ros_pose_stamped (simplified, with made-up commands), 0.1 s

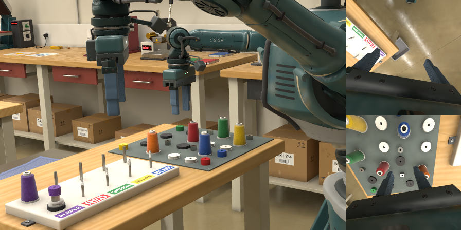R 329 -508 124, 0 0 -100, 54 84 0, 50. L 448 129 280, 0 0 -100, 0 100 0, 110. Base. Camera 339 1143 479, 1 -98 -22, -100 0 -5
right_pose: {position: {x: 0.3291, y: -0.5080, z: 0.1244}, orientation: {x: 0.279, y: 0.960, z: 0.001, w: 0.001}}
right_gripper: {position: 0.0496}
left_pose: {position: {x: 0.4480, y: 0.1293, z: 0.2799}, orientation: {x: 0.000, y: 1.000, z: 0.000, w: 0.000}}
left_gripper: {position: 0.1100}
base: {forward: 0.0000, left: 0.0000, turn_left: 0.000}

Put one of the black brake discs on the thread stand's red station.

right_pose: {position: {x: 0.3308, y: -0.5207, z: 0.0824}, orientation: {x: 0.296, y: 0.955, z: 0.001, w: 0.001}}
left_pose: {position: {x: 0.4480, y: 0.1296, z: 0.2798}, orientation: {x: 0.000, y: 1.000, z: 0.000, w: 0.000}}
